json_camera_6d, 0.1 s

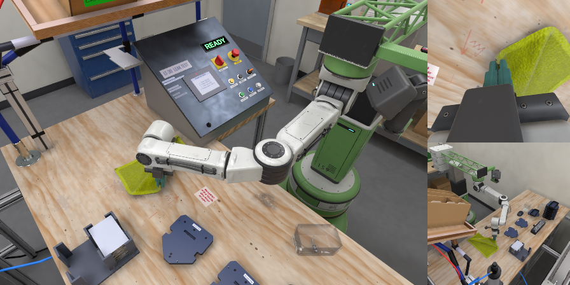R -187 140 909, -11 71 69, -99 -15 -1, 5. Camera 1701, 1 -72 -70
{"arm": {"position": [-0.187, 0.140, 0.909], "rotation": [-0.096, 0.684, -0.723, -0.989, -0.149, -0.009], "gripper": 0.005}}

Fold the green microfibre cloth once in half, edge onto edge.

{"arm": {"position": [-0.217, 0.101, 0.894], "rotation": [-0.233, 0.629, -0.741, -0.960, -0.272, 0.070], "gripper": 0.007}}
